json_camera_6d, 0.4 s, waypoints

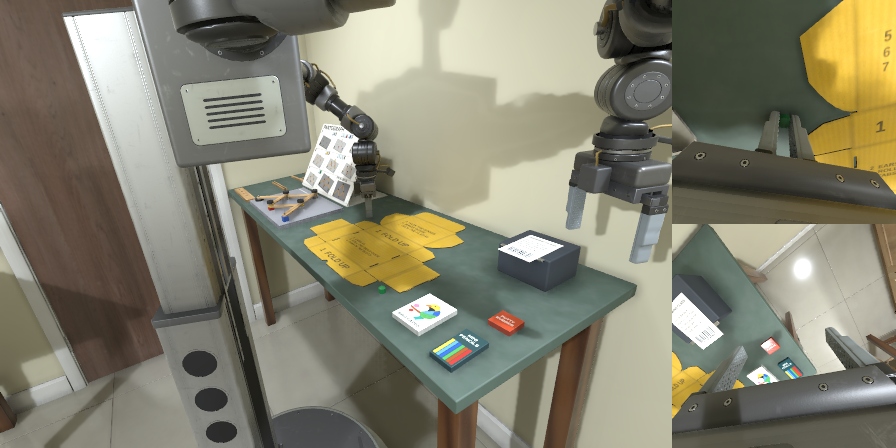R 404 18 536, 10 92 38, 13 37 -92, 110. L 115 -39 1232, 10 92 38, -1 39 -92, 15. Base. Camera 1261, -10 -92 -38
{"right": {"position": [0.404, 0.018, 0.536], "rotation": [0.987, -0.138, 0.082, 0.128, 0.369, -0.921], "gripper": 0.110}, "left": {"position": [0.115, -0.039, 1.232], "rotation": [0.995, -0.087, -0.050, -0.012, 0.388, -0.922], "gripper": 0.015}, "base": [0.000, 0.000, 0.000]}

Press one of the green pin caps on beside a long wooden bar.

{"right": {"position": [0.404, 0.018, 0.536], "rotation": [0.987, -0.138, 0.081, 0.128, 0.369, -0.921], "gripper": 0.110}, "left": {"position": [0.085, -0.105, 1.220], "rotation": [0.995, -0.089, -0.050, -0.012, 0.388, -0.921], "gripper": 0.000}, "base": [0.000, 0.000, 0.000]}
